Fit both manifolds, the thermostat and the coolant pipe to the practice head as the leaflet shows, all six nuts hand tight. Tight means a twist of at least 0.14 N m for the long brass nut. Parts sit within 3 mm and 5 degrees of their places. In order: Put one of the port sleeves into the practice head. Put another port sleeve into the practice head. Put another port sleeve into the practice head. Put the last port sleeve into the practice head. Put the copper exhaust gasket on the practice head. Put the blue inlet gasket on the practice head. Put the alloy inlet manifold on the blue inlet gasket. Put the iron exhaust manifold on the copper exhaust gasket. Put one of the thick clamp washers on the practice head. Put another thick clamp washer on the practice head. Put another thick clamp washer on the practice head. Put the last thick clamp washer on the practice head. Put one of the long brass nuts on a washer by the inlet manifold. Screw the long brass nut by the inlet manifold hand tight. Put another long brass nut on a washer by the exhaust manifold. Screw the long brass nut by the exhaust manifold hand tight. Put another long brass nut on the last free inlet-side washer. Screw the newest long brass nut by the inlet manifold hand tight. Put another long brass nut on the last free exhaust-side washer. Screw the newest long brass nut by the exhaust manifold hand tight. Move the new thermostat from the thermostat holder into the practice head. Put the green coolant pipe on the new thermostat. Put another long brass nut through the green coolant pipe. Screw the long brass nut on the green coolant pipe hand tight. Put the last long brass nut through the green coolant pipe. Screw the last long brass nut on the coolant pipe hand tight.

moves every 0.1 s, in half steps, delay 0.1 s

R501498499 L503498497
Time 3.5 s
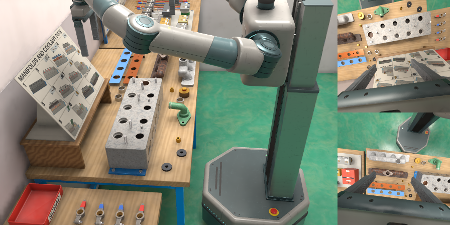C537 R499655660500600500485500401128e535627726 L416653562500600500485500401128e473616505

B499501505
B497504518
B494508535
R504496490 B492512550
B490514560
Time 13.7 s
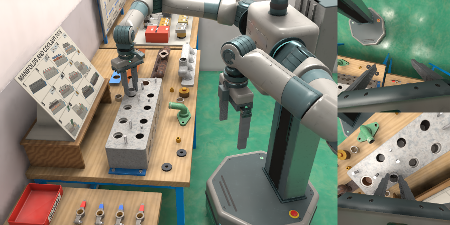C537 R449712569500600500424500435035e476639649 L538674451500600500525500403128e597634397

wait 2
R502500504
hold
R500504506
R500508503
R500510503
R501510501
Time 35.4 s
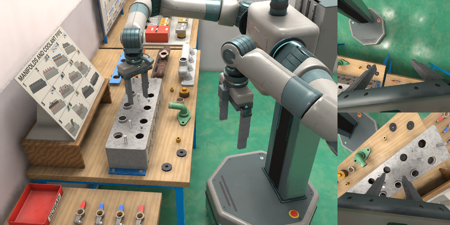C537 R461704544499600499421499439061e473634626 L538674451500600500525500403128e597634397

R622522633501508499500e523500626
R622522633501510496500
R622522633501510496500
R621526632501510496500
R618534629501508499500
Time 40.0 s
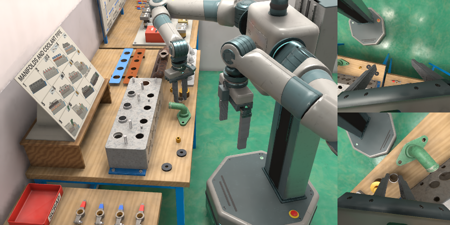C537 R502738588500600500415500448035e483656670 L538674451500600500525500403128e597634397

R482356473500486500500
R465352449500480500500
R447364425500476500500e480408433
R430392398500474500500e472424406
R417418381500472500500
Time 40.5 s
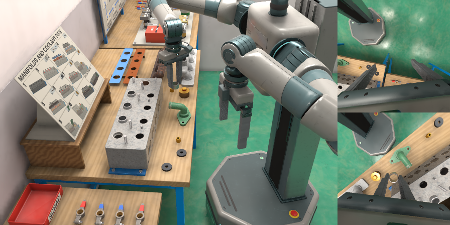C537 R495710579500600500422500438035e482638664 L538674451500600500525500403128e597634397

R409448368500472500500
R405466361499472501500
R402478359499474501500
R402484359497474503500
R400486360497474503500
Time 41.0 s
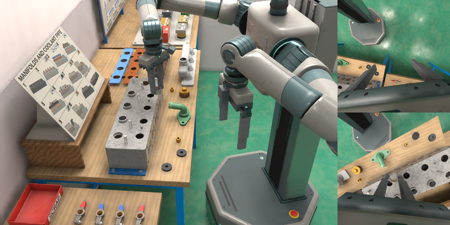C537 R476701551501600501435501424035e475631639 L538674451500600500525500403128e597634397

R399488359499472504500
R399488359499472504500
R400488360499474504500
R408488370497478503500
R415490382499480504500
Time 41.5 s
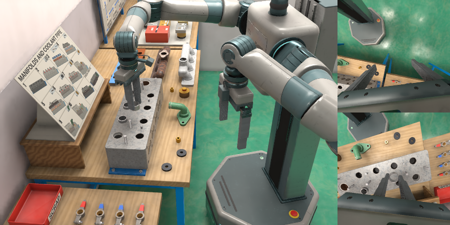C537 R455698522502600501451501413035e474633608 L538674451500600500525500403128e597634397

R425504399499484504500
R440538418
R456566441499494504500
R473574467
R487562488
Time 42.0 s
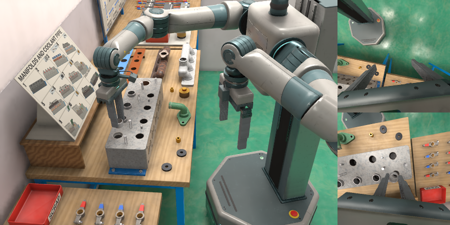C537 R442704502501600500459501409035e481638580 L538674450500600500525500403128e597634397

R494538500
hold
hold
hold
hold
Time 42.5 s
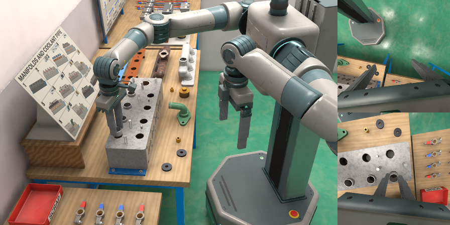C537 R441710502500600500459500409035e481642577 L538674451500600500525500403128e597634397

hold
hold
hold
hold
R504496504
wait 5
R503500503
R503504503
R502506504
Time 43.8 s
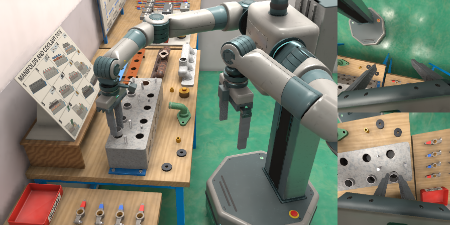C537 R441710502500600500459500409035e481642578 L538674451500600500525500403128e597634397

R500508503
R500510503
R503510503
R503510503
R503512503
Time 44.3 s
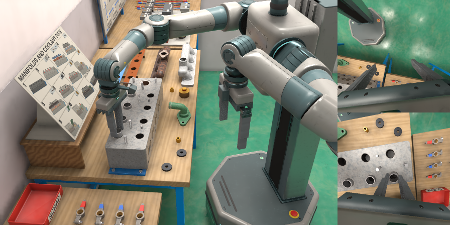C537 R441712502500600500459500409035e481644578 L538674451500600500525500403128e597634397

R503512503
hold
hold
hold
R503500503500500500515
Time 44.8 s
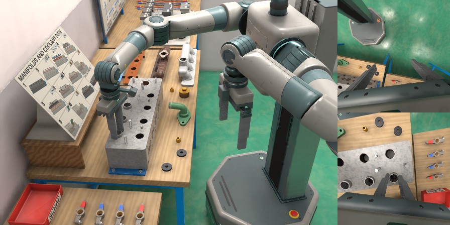C537 R441714502500600500459500409035e481645578 L538674451500600500525500403128e597634397

hold
hold
hold
R502484504
R503454506
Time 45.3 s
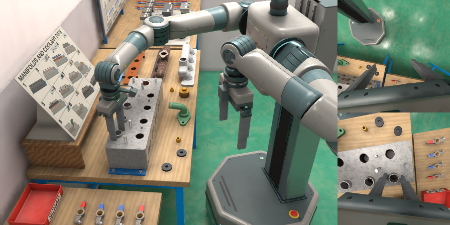C537 R441715502500600500459500409050e481645578 L538674451500600500525500403128e597634397

R501420520500504500500
R502396551500508500500
R503398589500514500500
R502430629500522500500
R503468654499528499500e463472656
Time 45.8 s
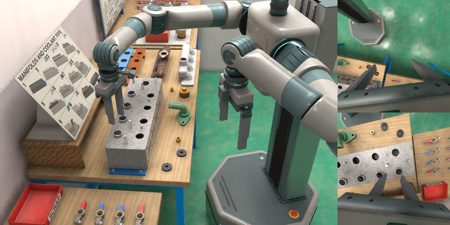C537 R441699510499600500455500411050e479636585 L538674450500600500525500403128e597634397

R503496668500534497500
R504510674500536497500
R505514675500538497500
R505516675501538499514
R505516675501538499500
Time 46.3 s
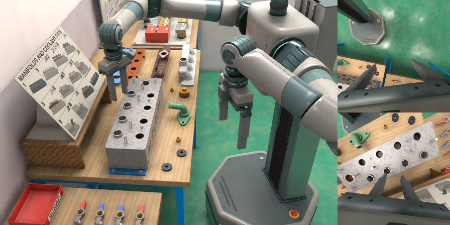C537 R441698544499600499435499424050e473633620 L538674451500600500525500403128e597634397

R505518675501538499500
R504518674500538497500e531510650
R504518674500538497500
R504518674501538499500
R504516674501538499500
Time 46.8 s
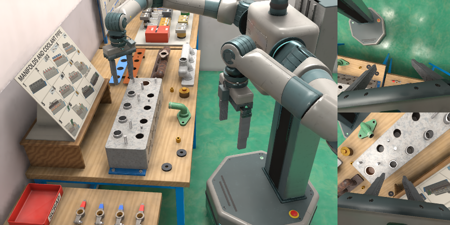C537 R441702579500600499417499444064e478634653 L538674451500600500525500403128e597634397

R504516674501538499500
R505516672501538499500e568516624
R505518672501538499500e573516618
R505516672500538500500e574512606
R504516671500538500500
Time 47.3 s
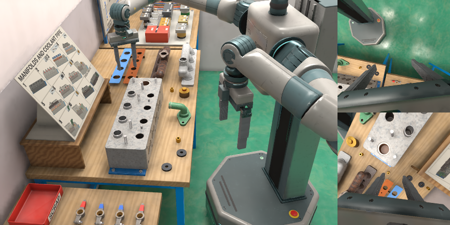C537 R441705615500600500405500469064e491638681 L538674451500600500525500403128e597634397

R504516671500538500500
R504516671501538499500
R504516671501536499500
R504516671503536500500
R504520671501532501500e569514558
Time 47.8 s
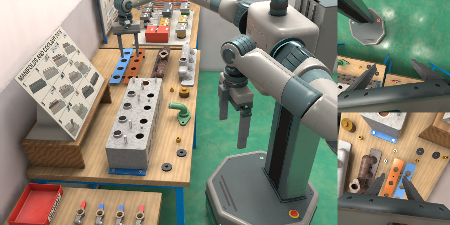C537 R441709650500600499400500495064e507642700 L538674451500600500525500403128e597634397

R503528668501526501500e563516550
R504550647501520501500e550518537
R503584603
R503606559
R501598525
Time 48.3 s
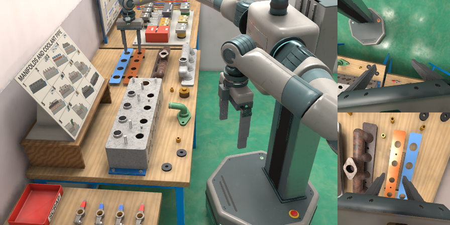C537 R442720679500600499401500511064e520646711 L538674451500600500525500403128e597634397

R503574508
R501540501
R503516500
hold
hold
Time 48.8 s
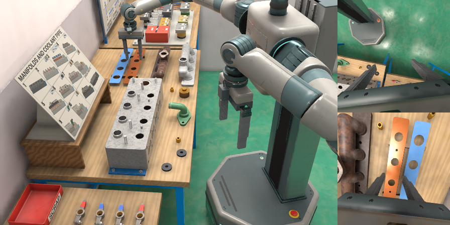C537 R442732681500600500401500511064e520650711 L538674451500600500525500403128e597634397

hold
hold
R501498499
R501498496
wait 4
R505518494
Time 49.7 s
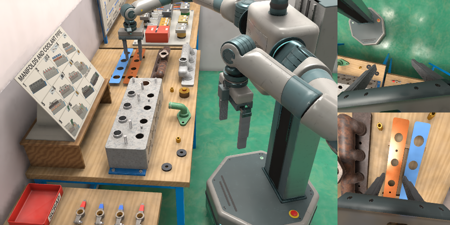C537 R441732680500600500401500511064e520650711 L538674451500600500525500403128e597634397

R508538488
R506546487
R504540493
R503524497
hold
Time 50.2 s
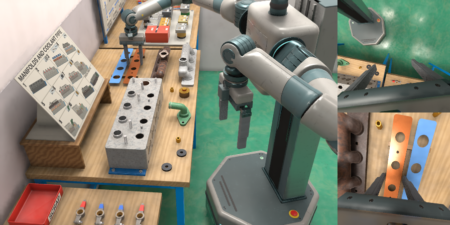C537 R442739679500600500401500511064e519652710 L538674451500600500525500403128e597634397

hold
hold
R501498499500502500460
R501498499500502500460
R501498499500500500490
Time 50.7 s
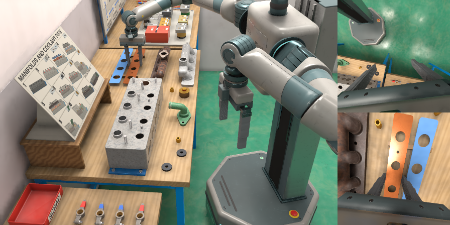C537 R442740679500600500401500511055e519653710 L538674451500600500525500403128e597634397

R503498500500500500490
R503498500500500500490
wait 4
R501462499
R501424496
R502378483e504460501
R508354464e497454497
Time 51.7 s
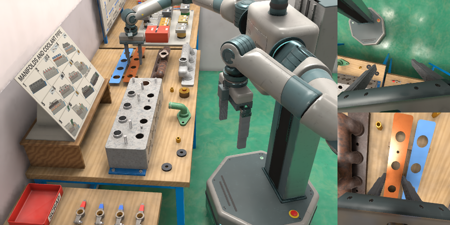C537 R442735678500600500401500512055e520652711 L538674451500600500525500403128e597634397

R513350433e484452488
R517364402e469458477
R521394370e457458467
R526424347
R529452334
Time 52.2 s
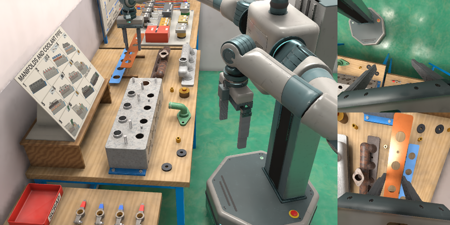C537 R444708664499600500401499512055e517643709 L538674451500600500525500403128e597634397

R530470327
R530482324
R530488324e420478419
R530490324e416474405
R530490324
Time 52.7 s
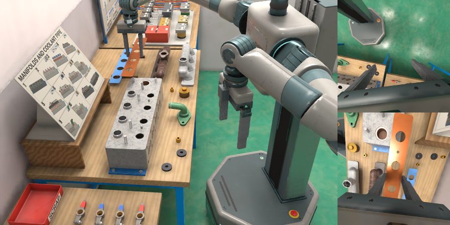C537 R450702629500600501401500512055e503638695 L538674451500600500525500403128e597634397

R530490324
R530490324
R530490324e426480367
R532490326e433478360
R532490326e440482353
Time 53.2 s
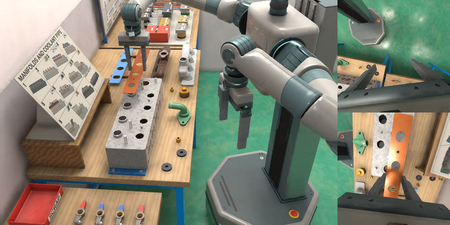C537 R456700593500600501401500512055e486633672 L538674451500600500525500403128e597634397

R530490327e448484347
R532490326e456490341
R529490326e467486337
R529492326
R528500336
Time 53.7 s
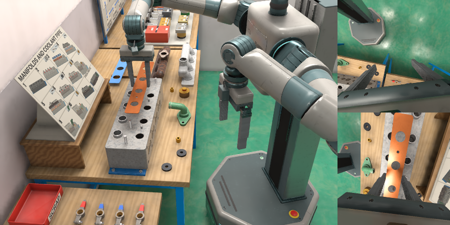C537 R461698557501600501401501512055e475629640 L538674451500600500525500403128e597634397

R523530377499498501500
R515562424
R507572469
R502564491
R501540501
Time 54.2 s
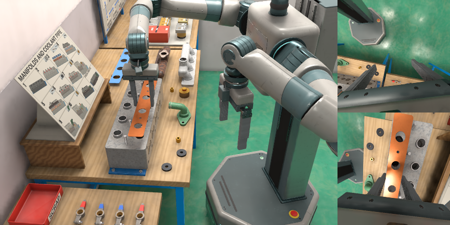C537 R465706533500600501401500511055e473633617 L538674450500600500525500403128e597634397

hold
hold
R501498501
hold
hold
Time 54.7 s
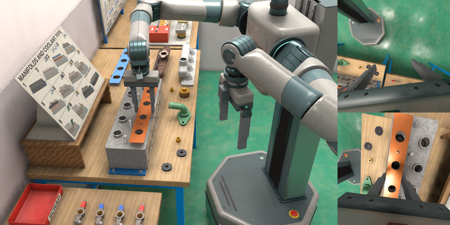C537 R465711532500600500401500511055e473636617 L538674451500600500525500403128e597634397

hold
hold
R502496504
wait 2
R502498504
R503500503
R503504503
R503506503
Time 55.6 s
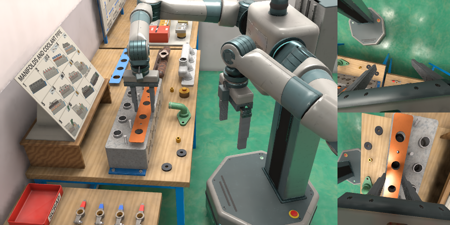C537 R465711533500600500401500511055e473636617 L538674451500600500525500403128e597634397

R503510503
R503510503
R503512503
R500512503
R502512504
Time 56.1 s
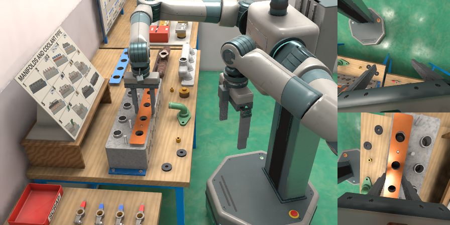C537 R466713533500600500401500511055e472637617 L538674451500600500525500403128e597634397

R502512504
R502510504
hold
R501498501
R502498504
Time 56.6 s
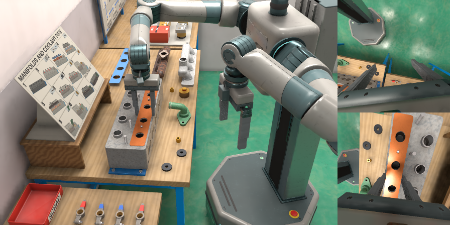C537 R466715533500600500401500511055e472638617 L538674451500600500525500403128e597634397

hold
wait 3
R502498504500500500514
R502498504500500500509
hold
hold
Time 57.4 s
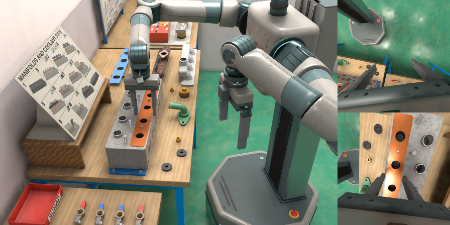C537 R466715533500600500401500511064e472638617 L538674451500600500525500403128e597634397

R501492501
R500464503
R499430507
R494394530
R487380559
R475400599
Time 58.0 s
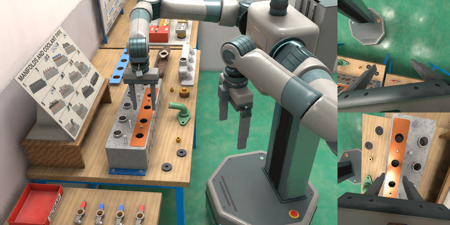C537 R465706534500600500401500511064e473633619 L538674451500600500525500403128e597634397

R465438630
R460482653
R458512662e522516639
R458528662e529524640
R458534662e534528632
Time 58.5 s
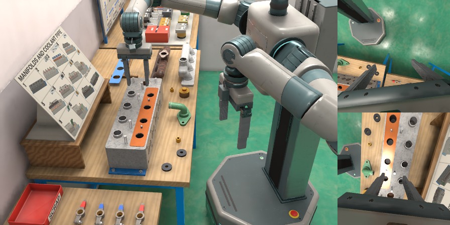C537 R458695559500600500401500511064e476629643 L538674451500600500525500403128e597634397

R458536662e538534624
R458536662e544534618
R458536662e551532617
R459536663e555532609
R458538665e555530599
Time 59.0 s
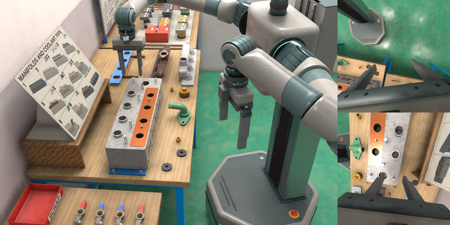C537 R449702592500600500401500511064e484635670 L538674451500600500525500403128e597634397

R456536663e555528588
R458536662e553528578
R458536662e554530574
R458538662e551524563
R458536662
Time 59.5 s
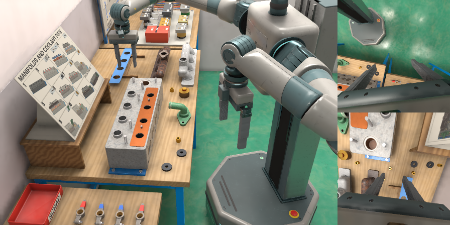C537 R439710625500600500401500511064e496641689 L538674451500600500525500403128e597634397

R458536662
R456534661
R458536662
R458538659
R461546646e512518511
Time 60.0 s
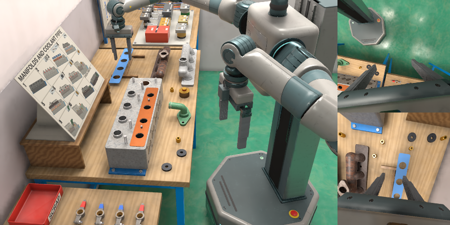C537 R430718658501600500401501511064e505646698 L538674451500600500525500403128e597635397

R467554625
R478558583
R491556543
R498540514
hold
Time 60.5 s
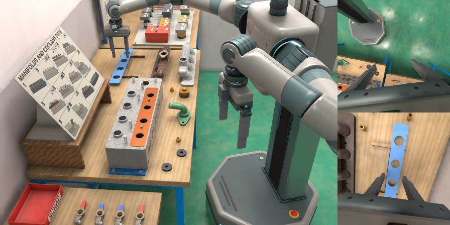C537 R424729681500600500401501511064e506650700 L538674451500600500525500403128e597634397

hold
hold
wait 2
R501498499
R501498496
hold
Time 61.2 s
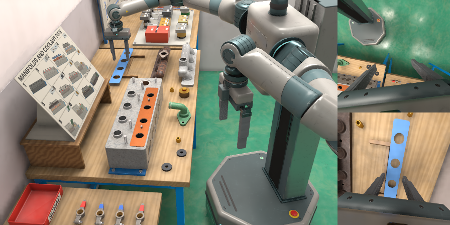C537 R423732682500600500401500511064e506651700 L538674451500600500525500403128e597634397

hold
hold
hold
R503518497
R504538496
R504546498
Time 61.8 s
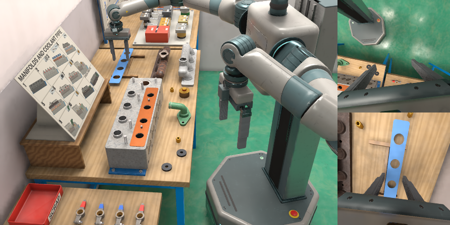C537 R423732681500600500401500511064e506652700 L538674451500600500525500403128e597634397

R503540500
hold
R503510500
hold
hold
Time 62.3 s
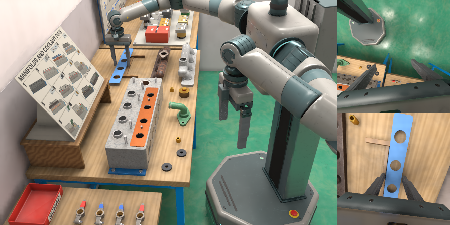C537 R424740681500600500401500511064e505655699 L538674451500600500525500403128e597634397

R501498499500502500460
R501498499500502500460
R501498499500500500460
R503498500500500500490
R501498501500500500490
R501498501500500500490
hold
R501498499
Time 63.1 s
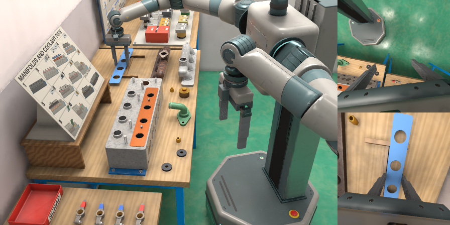C537 R424740681500600500401500512055e505655699 L538674451500600500525500403128e597634397

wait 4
R503464500
R501428499
R502382491
R506358478
R509346457e497436494
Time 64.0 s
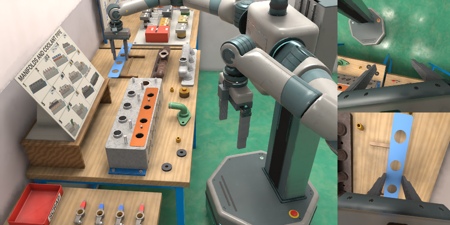C537 R424728680500600500401500512055e506651700 L538674451500600500525500403128e597634397

R513348436
R516366406
R519388382
R522418360
R524442346
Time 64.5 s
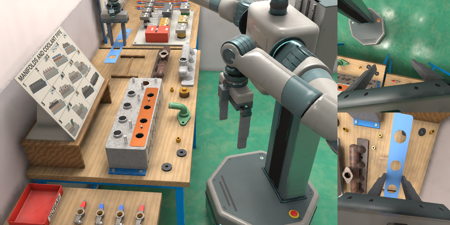C537 R426700663500600500401500512055e505640698 L538674451500600500525500403128e597634397

R527466337
R528484333e450480439
R528496333
R526500332
R526500332
